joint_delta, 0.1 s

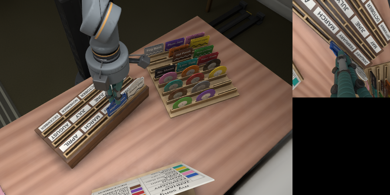R joints 3 31 50 97 -10 39 34, 544 -238 124, 0 0 -100, -98 -19 0, 6. Torso joints 858. Base. Camera 922 -416 764, -43 33 -84, 61 79 0

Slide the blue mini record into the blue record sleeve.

R500500500500500500500520 B500500500
